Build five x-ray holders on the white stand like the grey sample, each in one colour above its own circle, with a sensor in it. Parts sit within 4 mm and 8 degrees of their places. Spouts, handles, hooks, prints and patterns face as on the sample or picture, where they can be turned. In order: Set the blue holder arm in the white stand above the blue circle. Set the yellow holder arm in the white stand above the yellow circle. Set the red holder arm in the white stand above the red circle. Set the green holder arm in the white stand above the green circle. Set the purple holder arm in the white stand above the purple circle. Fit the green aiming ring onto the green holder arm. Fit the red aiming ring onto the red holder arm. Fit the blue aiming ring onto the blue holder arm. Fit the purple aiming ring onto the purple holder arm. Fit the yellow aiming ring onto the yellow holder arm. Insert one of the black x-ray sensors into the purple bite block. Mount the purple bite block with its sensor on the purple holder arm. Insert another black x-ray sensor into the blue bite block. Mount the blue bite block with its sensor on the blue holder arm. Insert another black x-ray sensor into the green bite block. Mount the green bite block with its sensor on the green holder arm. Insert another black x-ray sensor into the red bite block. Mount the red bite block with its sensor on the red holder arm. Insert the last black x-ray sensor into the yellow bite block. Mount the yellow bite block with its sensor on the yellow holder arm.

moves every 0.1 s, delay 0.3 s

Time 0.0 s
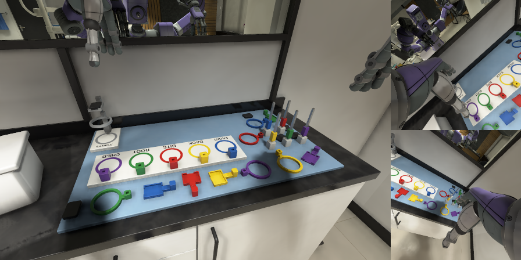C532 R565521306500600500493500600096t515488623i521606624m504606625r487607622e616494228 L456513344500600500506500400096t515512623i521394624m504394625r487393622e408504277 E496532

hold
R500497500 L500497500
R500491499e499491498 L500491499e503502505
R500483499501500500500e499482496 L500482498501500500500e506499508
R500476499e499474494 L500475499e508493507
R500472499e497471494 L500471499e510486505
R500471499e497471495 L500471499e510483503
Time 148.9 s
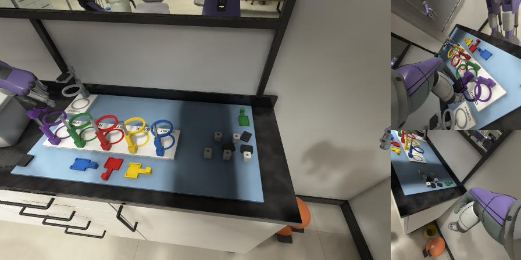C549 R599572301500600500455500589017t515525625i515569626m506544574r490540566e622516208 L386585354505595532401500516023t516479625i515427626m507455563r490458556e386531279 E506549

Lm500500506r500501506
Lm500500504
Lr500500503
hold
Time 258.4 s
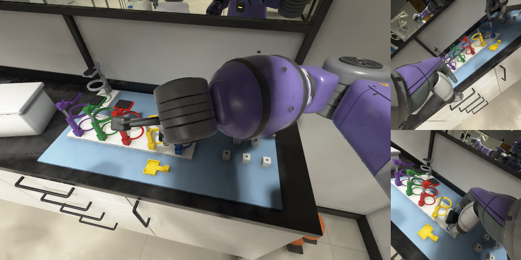C549 R477585321481597512503489599022t515520625i515571625m506544567r490541560e552552316 L390572288500600500467500405017t515476624i515430625m506457574r490460566e379527192 E486549

R494538498e491519491
R498525499500501500500
R500510500
hold
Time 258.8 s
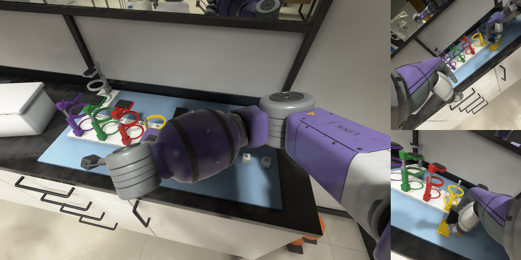C549 R468607319482597517523487596022t515520625i515571625m506544567r490541560e541564311 L390572288500600500467500405017t515476624i515430625m506457574r490460566e379528192 E486549

hold
Rt501507499r500501499
R500500500500500501500
R500502501499499502500
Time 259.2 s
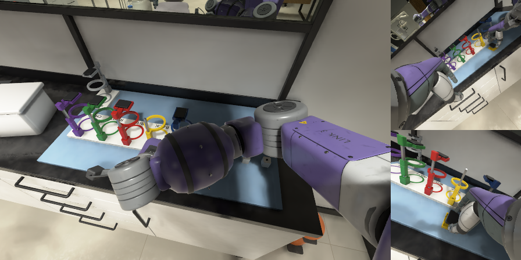C549 R467611318481597518523487596022t515520625i515571625m506544567r490541560e541565311 L390572287500600500467500405017t515476624i515430625m506457574r490460566e379528192 E486549

R500504502498497503500
R500505501498497502500
R500505500
R501503499
R502502498
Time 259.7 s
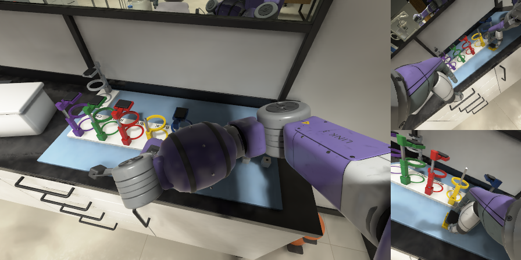C549 R467612319479596516522489597022t515520625i515571625m506544567r490542559e543565311 L390572287500600500467500405017t515476624i515430625m506457574r490460566e379528192 E486549

hold
hold
hold
R500500500495499501500t501508499m500501499
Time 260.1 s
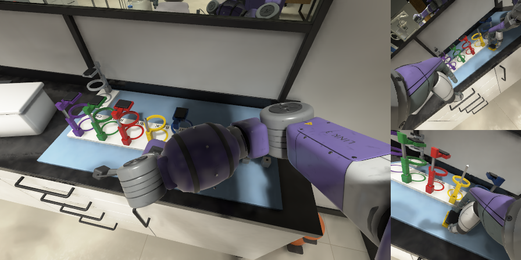C549 R468613318478596515521490597022t515520625i515571625m506544567r490542559e544566310 L390572287500600500467500405017t515476624i515430625m506457574r490460566e379528192 E486549

R500500501491498502500i500492499
R502500502491498502500t501509499m500501499r500500499
R502501501494499501500m500500499
R502501500497500501500m500500499
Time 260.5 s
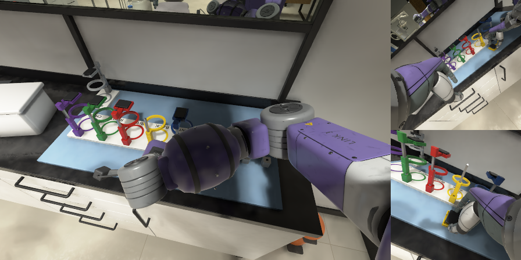C549 R468613318477597511520494598023t515520625i515571625m506544566r490542559e546565310 L390572287500600500467500405017t515476624i515430625m506457574r490460566e379528192 E486549

R502501500t500506499i501494499
Rt500502500i500498500
Rt500499500i500501500m500500501
Rt500499500i500501500
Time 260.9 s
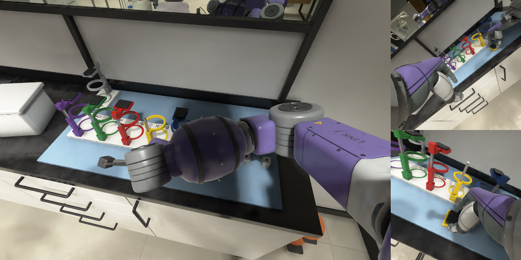C549 R468613318475597503519502598022t516520625i514571626m506545565r490542558e549565310 L390572287500600500467500405017t515476624i515430625m506457574r490460566e379528192 E486549

Rt500498500i500502500
Rt500498500i500502500
Rt500495500i500507500m500500501r500500502
Rm500499504r500499505
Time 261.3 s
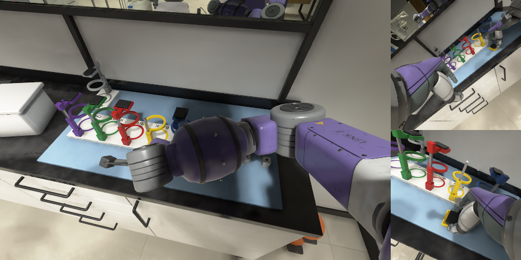C549 R468614318475597503519502598025t516519625i514572626m506545566r490542558e549565310 L390572287500600500467500405017t515476624i515430625m506457574r490460566e379528192 E486549

Rt500498499m500500505r500499505
Ri501501499m500500506r500499505
Rm500500504
Rm500499503r500499503
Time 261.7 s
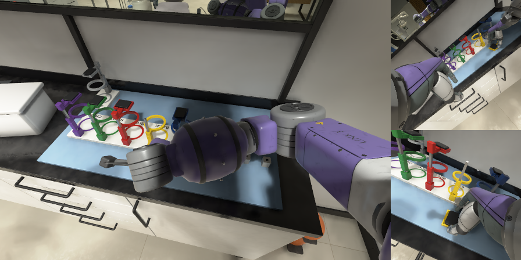C549 R468614318475597503519502598032t515514625i514579626m506544568r490541561e549565310 L390572287500600500467500405017t515476624i515430625m506457574r490460566e379528192 E486549

R500499499
R500495499m500500501
R500491499500500499500t500503500i500498500
R499491500500500497500t500508500i500492500
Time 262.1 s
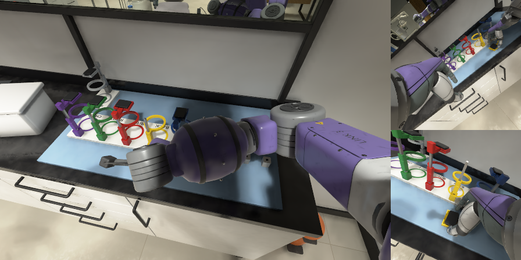C549 R468614318475597503519502598032t516515624i515579625m506543574r490540566e549565310 L390572287500600500467500405017t515476624i515430625m506457574r490460566e379528192 E486549

R498494500500500496500t500512500i500488500e490493503
R498497500500500497500t500511500i500489500
Rt499509500i500489500
Rt499509500i500491500
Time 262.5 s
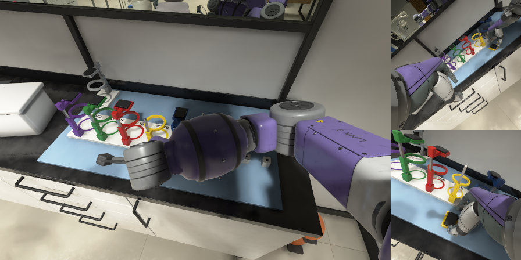C549 R468611318477597503519501598025t516519624i515574625m506544574r490540566e547563311 L390572287500600500467500405017t515476624i515430625m506457574r490460566e379527192 E486549

Rt500502500i500496500
Rt500502500i500497500
Rt500499500i500499500
Rt501504499i501495499m500500498r500500498
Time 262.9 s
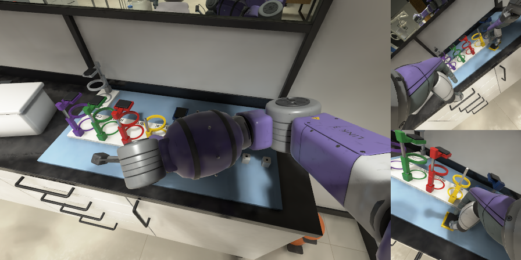C549 R468610318479598503519501598006t515532624i515561625m506544574r490540566e546563312 L390572288500600500467500405017t515476624i515430625m506457574r490460566e379528192 E486549

R500501500t500501500i500499500m499500500r500501500
R500503500i500499500r500500501
R500504500t500504499i500496499m500500499r500500499
R500504500t500499500i500501500m500500501r500499500
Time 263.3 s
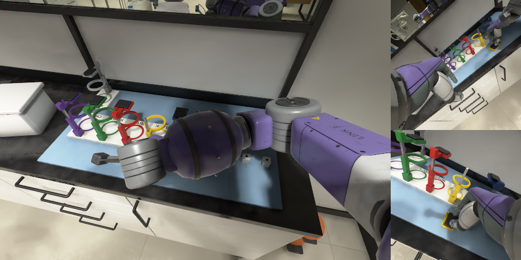C549 R468610318479598503519501598002t515533624i516558625m506544573r490540565e546563312 L390572288500600500467500405017t515476624i515430625m506457574r490460566e379528192 E486549

R500504500t500503499i500497499m500500499r500500499
R500505500t500499501i500503501m500500501r500500501
R500505500t500501500i500499500
R500507500t500504499i500496499m500500498r500501498
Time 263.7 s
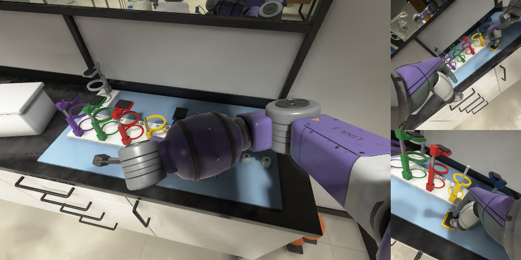C549 R468612318479598503519501598001t515534623i516557625m506544574r490540565e546564311 L390572288500600500467500405017t515476624i515430625m506457574r490460566e379528192 E486549

R501509500t500504499m500500497r500500497
Ri501497499m500500497r500500497
Rm500500497r500500497
Rm500500497r500500497
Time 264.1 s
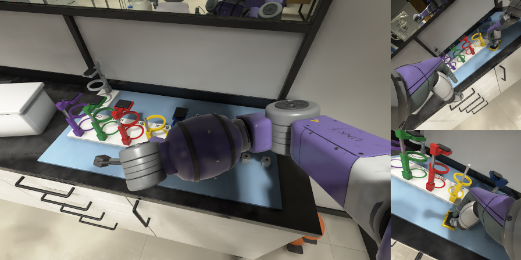C549 R468612318479598504519500598000t516537623i516554624m506544573r490541565e546564311 L390572288500600500467500405017t515476624i515430625m506457574r490460566e379528192 E486549

hold
Rm500500497r500501497
R501502500
R501496499
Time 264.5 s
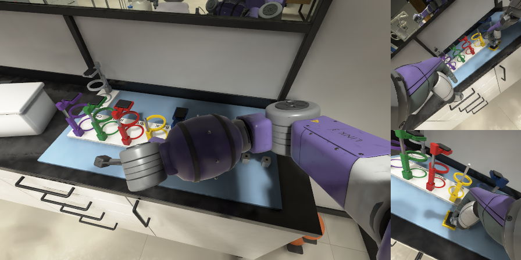C549 R468613318478598504519500598000t518539622i517553623m506544569r490540560e546564311 L390572288500600500467500405017t515476624i515430625m506457574r490460566e379528192 E486549

R502490499t498495501i499506501m500500501r500499501
R502485496500498499500t498485502i498516502m500500505r500499505
R499485488499489498500t499479502i498523502r500499506e503488506
R496488480498479497500t499482501m500501504r500500506e505485507
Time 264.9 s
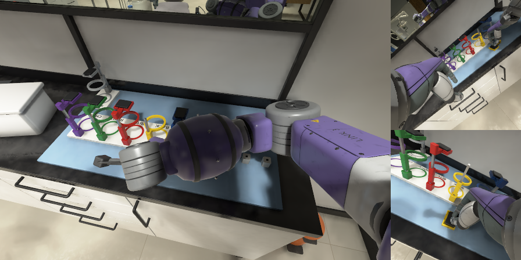C549 R468612318479598503519501598000t516539623i517553624m506544567r490542558e546564311 L390572287500600500467500405017t515476624i515430625m506457574r490460566e379527192 E486549

R494492479498473496500m500500502e508485506
R494496482497469495500i500503500m500500502e510485505
R494498488497468495500m500499502e512484506
R495500492498467495500e512484506
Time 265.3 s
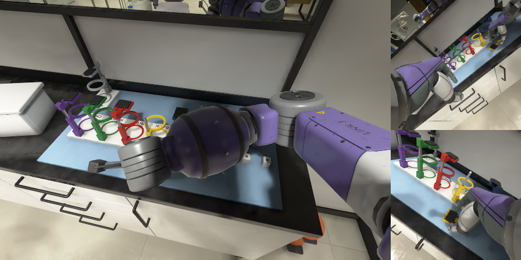C549 R467606311483599497494502600028t515518625i515576626m506544572r490540566e548559314 L390572288500600500467500405017t515476624i515430625m506457574r490460566e379528192 E486549

R496501499499467495500m500500501e513482505
R496501504500468495500
R498502511500467494500
R499503515501467494500
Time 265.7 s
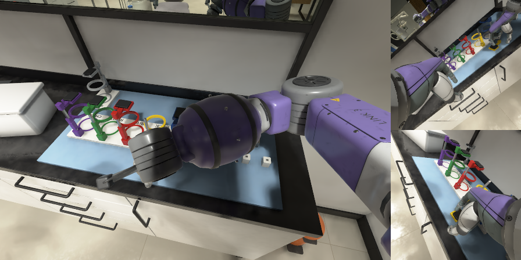C549 R465606307494599489450507586029t515516624i515577626m506543574r490541566e553552316 L390571287500600500467500405017t515476624i515430625m506457574r490460566e379528192 E486549

R501504521501469495500
R502506523502471496500
R502508521502479498500e503488502
R502508515501487499500e500493502
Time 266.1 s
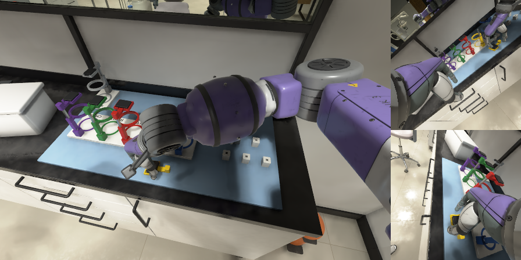C549 R465607313508599491418511556029t515516624i515577626m506544574r490541566e556545317 L390572288500600500467500405017t515476624i515430625m506457574r490460566e379528192 E486549

R501505508501494499500e500498501
R501503503
hold
hold
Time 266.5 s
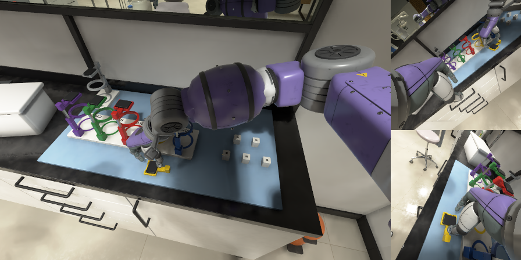C549 R466610319512599495408513537029t515516624i515577626m506544574r490541566e557542318 L390572287500600500467500405017t515476624i515430625m506457574r490460566e379528192 E486549

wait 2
R500503500
R500506500
R500509500
R500509500t501503500i500496500
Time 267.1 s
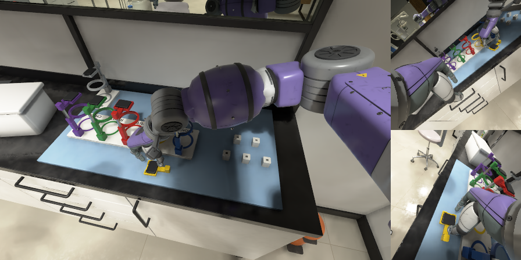C549 R466610319512599495408513537029t515516624i515577626m506544574r490541566e557542318 L390572287500600500467500405017t515476624i515430625m506457574r490460566e379528192 E486549

R501509500t501505500i500494500
R501507501t500505500i499494500
R500505501t500505500i500494500
R500502500t500504500i500499500
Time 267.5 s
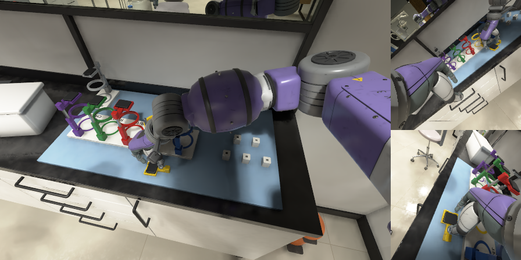C549 R466614319512599495408513537026t515518624i515574626m506544574r490541566e556544317 L390572287500600500467500405017t515476624i515430625m506457574r490460566e379528192 E486549

Rt500499500i500497500
Rt500505499i500493498m500500499r500500499
Rt501511498i502486497m500500497r500500497
Rt502518496i503481495m500500497
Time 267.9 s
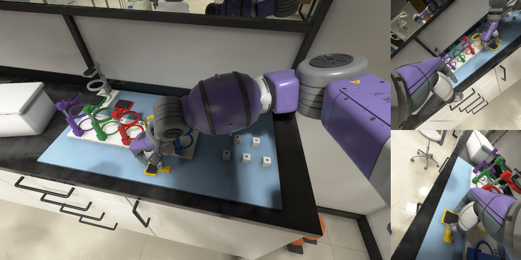C549 R466615320512599495408513537021t515521625i515571626m506544574r490541566e556545317 L390572287500600500467500405017t515476624i515430625m506457574r490460566e379528192 E486549

Rt502519495i503482495m500500497r500500497
Rt502520495i502482495m500500497r500500497
R501502500499500499500t501517496i501484495m500500497
Rm500500497r500500497
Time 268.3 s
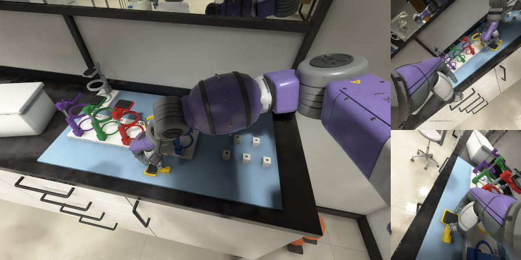C549 R466614320511599495408512537015t515524624i516564625m506544571r490541563e556545317 L390572288500600500467500405017t515476624i515430625m506457574r490460566e379528192 E486549

Rm500500497
R500500500500500500500t502516496m500500497r500501497
hold
Rm500500497r500501498
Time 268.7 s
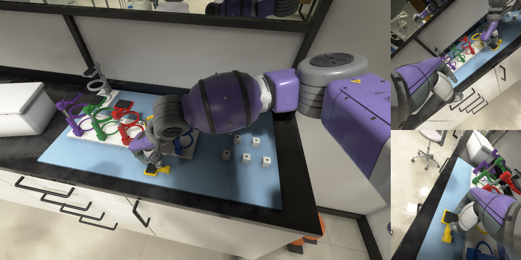C549 R466614320512599495408513536014t514525624i515564625m506544568r490541560e556544318 L390572288500600500467500405017t515476624i515430625m506457574r490460566e379528192 E486549

hold
Rt500513497i502486496r500501499
Rt500505499i501494499m500500501
Rt500499500i500501500r500500501
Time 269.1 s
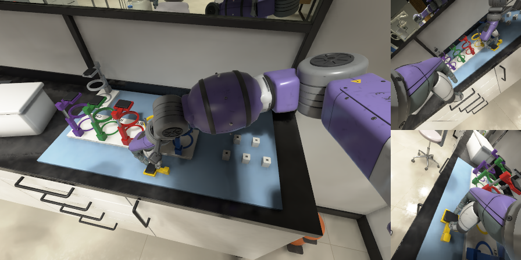C549 R466614319511599495408513536013t515526624i515564625m507544564r490542557e556544317 L390572287500600500467500405017t515476624i515430625m506457574r490460566e379528192 E486549

Rt500499500r500499501
Rt500498500i500502500m500500501
Rt500498500i500503500
Rt500496500i500507500m500500501
Rt500495500i500509500m500500504r500499504
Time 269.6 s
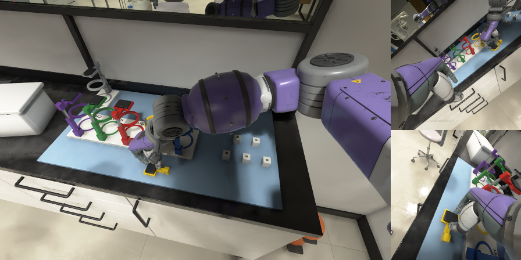C549 R466614319512599495408513536015t515524624i515565625m507544565r490542557e556544317 L390572287500600500467500405017t515476624i515430625m506457574r490460566e379528192 E486549

Rt500497500m500500506r500499506
Ri500503500m500500506r500499506
Rm500500505r500500504
Rr500500503
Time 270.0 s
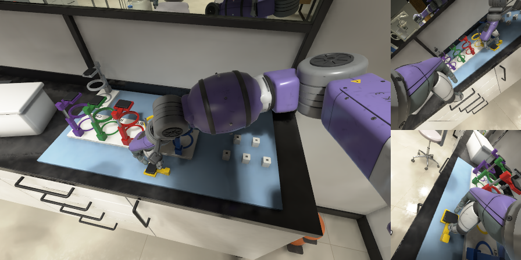C549 R466614319512599495408513536024t515520624i515573625m507543567r490541560e556544317 L390572287500600500467500405017t515476624i515430625m506457574r490460566e379528192 E486549

hold
R501496500
R501492500t500501500m500500501
R502491498502500505500t500504500i500497500
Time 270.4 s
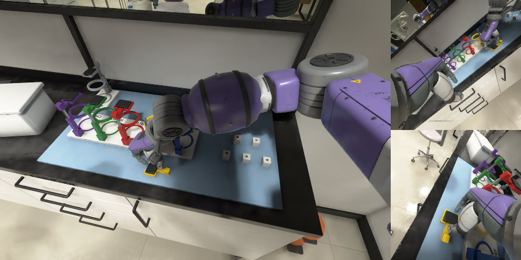C549 R466614319512599495408513536025t515519624i515575625m507543573r490540565e556544317 L390572287500600500467500405017t515476624i515430625m506457574r490460566e379528192 E486549

R502493495505500511500
R503496495504500510500t500504500i500497500
R501498497502500505500t500503500i500497500
Rt500503500i500497500
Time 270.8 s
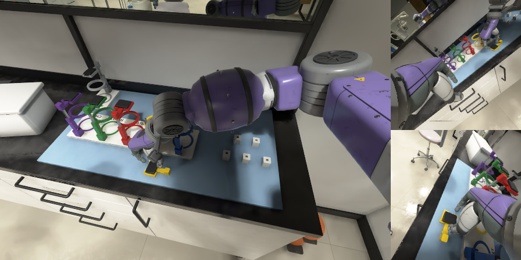C549 R467611319507600497407508536022t515521624i515573625m507543574r490540566e561545317 L390572287500600500467500405017t515476624i515430625m506457574r490460566e379528192 E486549

Rt500503500i500497500
R500500500t500503500i500497500
Rt500503500i500497500
Rt500503500i500497500
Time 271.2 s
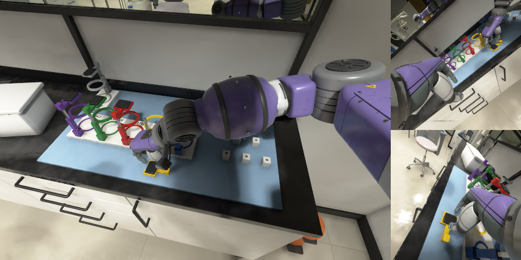C549 R467610318500600500407500537017t515525624i515570625m507543574r490540566e563546316 L390572287500600500467500405017t515476624i515430625m506457574r490460566e379528192 E486549

Rt500503500i500497500
Rt500503500i500497500
Rt500503500i500497500
Rt500503500i500497500
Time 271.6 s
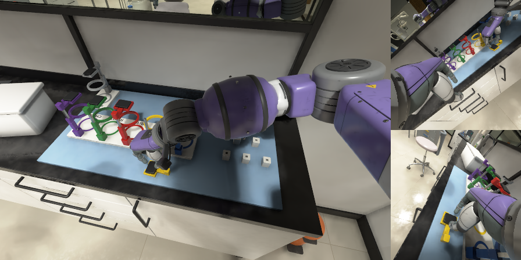C549 R467610318500600500407500537012t516528624i516566625m507543574r490540566e563546316 L390572287500600500467500405017t515476624i515430625m506457574r490460566e379528192 E486549

Rt499503500i500497500
Rt499503500i500497500
Rt499503500i500496500
Rt500503500
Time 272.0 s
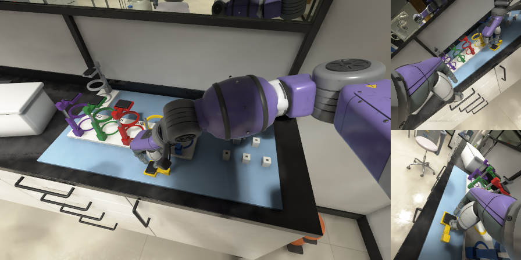C549 R467610318500600500407500537006t516532624i516563625m507543574r490540566e563546316 L390572287500600500467500405017t515476624i515430625m506457574r490460566e379528192 E486549

Rt500503500i500496500
Ri500498500
Rt501508498i501492498m500500498r500500498
Rt500501500i500499500m499500500r500500501
